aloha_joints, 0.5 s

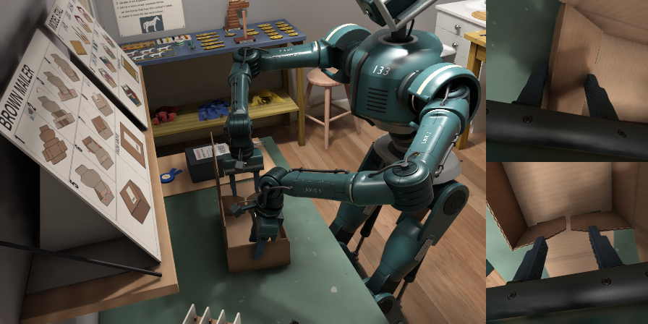R joints 91 21 -104 88 91 -75 -11, 478 -60 85, 1 1 -100, 98 -22 0, 56. L joints 81 39 -96 92 76 -62 42, 538 152 61, 25 -16 -96, -25 -96 10, 50. Torso joints 371. Base. Camera 850 1035 884, -28 -81 -52, -93 37 -9
[1.408, 0.682, -1.681, 1.598, 1.318, -1.087, 0.740, 0.45, 1.581, 0.370, -1.821, 1.541, 1.589, -1.312, -0.183, 0.51, 0.371, 0.000, 0.000, 0.000]

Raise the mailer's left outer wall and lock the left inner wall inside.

[1.349, 0.709, -1.750, 1.704, 0.966, -0.996, 0.952, 0.28, 1.559, 0.362, -1.841, 1.529, 1.570, -1.296, -0.181, 0.51, 0.370, 0.000, 0.000, 0.000]
